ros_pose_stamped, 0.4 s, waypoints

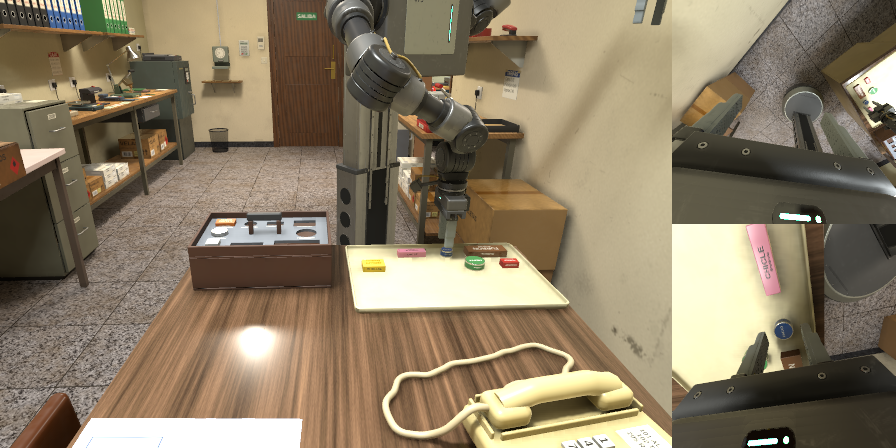R 420 -210 51, -1 0 -100, -82 57 1, 46. L 539 378 566, 0 0 -100, 0 -100 0, 110. Base. Camera 1045 -1031 489, -74 56 -37, 60 80 0
right_pose: {position: {x: 0.4203, y: -0.2102, z: 0.0510}, orientation: {x: 0.466, y: -0.885, z: -0.002, w: 0.003}}
right_gripper: {position: 0.0461}
left_pose: {position: {x: 0.5391, y: 0.3779, z: 0.5661}, orientation: {x: 1.000, y: 0.000, z: 0.000, w: 0.000}}
left_gripper: {position: 0.1100}
base: {forward: 0.0000, left: 0.0000, turn_left: 0.000}

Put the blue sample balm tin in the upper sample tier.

right_pose: {position: {x: 0.4235, y: -0.2058, z: 0.0495}, orientation: {x: 0.466, y: -0.885, z: -0.002, w: 0.001}}
left_pose: {position: {x: 0.5384, y: 0.3767, z: 0.5667}, orientation: {x: 1.000, y: 0.000, z: 0.000, w: 0.000}}
base: {forward: 0.0000, left: -0.0001, turn_left: 0.001}
